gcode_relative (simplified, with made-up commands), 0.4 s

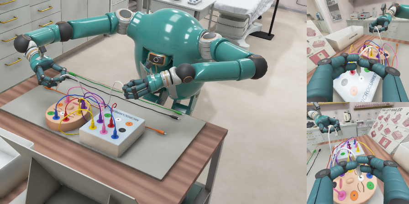R 709 -126 180, 21 92 -33, 97 -23 -2, 1, tips 0 -10 129, 12 5 130, -12 11 130. L 646 112 197, 58 -75 -31, -81 -57 -15, 0, tips 0 9 130, 12 -5 130, -12 -9 131. Base. Camera 1681 721 912, -77 -36 -53, -47 88 9

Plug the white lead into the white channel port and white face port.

T1 G91 G1 X10.6 Y20.7 Z-48.7 A12.3 B-0.1 C-0.4 S0.0
T1 M100 (middle) 0.0 0.1 0.1
T2 G91 G1 X10.4 Y-14.6 Z-48.2 A-11.3 B-5.2 C4.7 S0.0
T2 M100 (thumb) 0.0 2.8 1.1
T2 M100 (index) 0.0 -2.3 0.9
T2 M100 (middle) 0.0 -2.0 1.0
